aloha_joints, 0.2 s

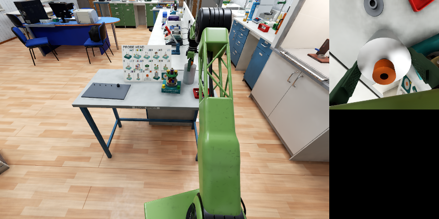R joints 16 51 64 0 65 108, 1023 -270 140, 0 0 -100, -83 56 0, 96. Torso joints 633. Base. Camera 20 176 679, 71 -16 -69, -22 -97 0
[0.274, 0.884, 1.123, 0.002, 1.133, 1.888, 0.93, 0.633, 0.000, 0.000, 0.000]

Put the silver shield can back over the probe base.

[0.273, 0.871, 1.103, 0.001, 1.166, 1.890, 0.88, 0.633, 0.000, 0.000, 0.000]
